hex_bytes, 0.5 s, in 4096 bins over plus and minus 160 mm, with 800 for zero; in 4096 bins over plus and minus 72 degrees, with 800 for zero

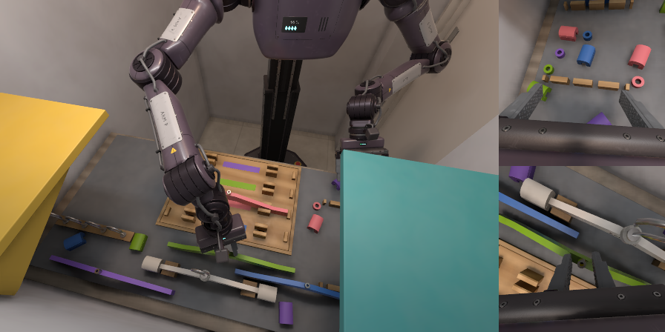R -61 631 129, 10 95 -29, -95 0 -32, 28. L 336 602 346, 9 73 -67, -97 22 11, 110. Base. Camera 1595, 0 84 54, 100 1 0

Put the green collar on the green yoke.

8047F9809800800800FFC872638A1B84C75E6CA630800800800
